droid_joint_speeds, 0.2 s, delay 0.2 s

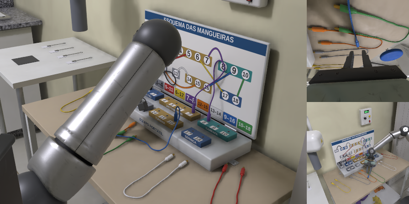R joints 46 50 50 95 -11 43 -74, 614 -14 64, 15 46 -87, -95 32 0, 23. Torso joints 457. Base. Camera -427 -232 639, 90 5 -43, 6 -100 1

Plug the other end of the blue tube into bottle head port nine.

[-0.01, 0.20, -0.02, -0.04, -0.03, -0.06, -0.14, 0.79, 0.000, 0.000, 0.000, 0.00]
